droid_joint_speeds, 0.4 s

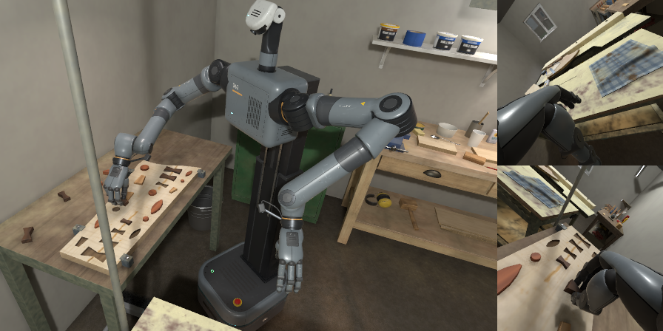R joints 23 52 -47 103 47 -45 9, 561 -176 913, -1 0 -100, 78 62 0, 10, tips 17 33 123, 25 60 124, 6 58 124, -14 43 56. L joints 62 120 -103 134 -147 53 -67, 322 456 985, 1 0 -100, -60 -80 0, 96, tips 17 13 122, 29 -106 123, 6 -107 125, -18 -107 121. Torso joints 795. Base. Camera 832 808 1725, -57 -62 -54, -77 63 11

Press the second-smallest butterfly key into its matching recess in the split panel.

[0.41, -0.59, -0.18, -0.49, -0.20, -0.16, 0.13, 1.00, 0.000, 0.000, 0.000, 0.000, 0.000, 0.000, 0.000, 0.000, 0.000, 0.000, 0.000, 0.000, 0.00, 0.00, 0.00, 0.00, 0.00, 0.00, 0.00, 0.00, 0.000, 0.000, 0.000, 0.000, 0.000, 0.000, 0.000, 0.000, 0.000, 0.000, 0.000, 0.000, 0.000, 0.000, 0.000, 0.000]
